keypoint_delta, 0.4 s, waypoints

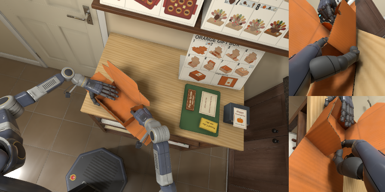R 69 904 210, 14 97 20, -70 -5 71, 0, tips 31 78 95, 29 111 121, 5 40 64, -10 38 58, -22 37 54. L -151 968 356, 45 89 -8, -83 45 33, 75, tips 78 -58 92, 26 -143 97, 4 -153 102, -17 -144 98, -40 -124 84. Base. Camera 1876, 9 93 35, 100 -9 0

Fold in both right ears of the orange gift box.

R522494492502500496502500496t502500499i500500500m500500500r500500501l500500500 L501511502506496514498503515t494496501i500500500m500500500r500500500l501504505 B500500500
